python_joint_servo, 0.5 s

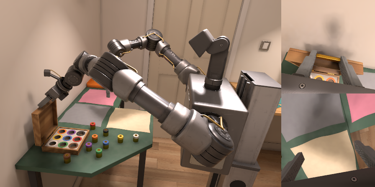R joints 126 29 -128 90 -72 31 145, 569 -304 151, 0 0 -100, 0 -100 0, 110. L joints 119 -5 -123 62 -59 -4 -14, 767 56 216, 72 9 -69, 12 -99 0, 50. Torso joints 598. Base. Camera 204 772 642, 15 -90 -40, -98 -19 7
right.servo_j([2.205, 0.510, -2.236, 1.564, -1.255, 0.546, 2.527])
right.gripper.move(0.110)
left.servo_j([2.069, -0.082, -2.150, 1.082, -1.028, -0.062, -0.237])
left.gripper.move(0.050)
torso.move(0.598)
base.move(0.000, 0.000, 0.000)

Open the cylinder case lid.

right.servo_j([2.204, 0.507, -2.237, 1.558, -1.255, 0.548, 2.524])
left.servo_j([2.049, -0.095, -2.162, 1.026, -1.015, -0.036, -0.268])
left.gripper.move(0.047)
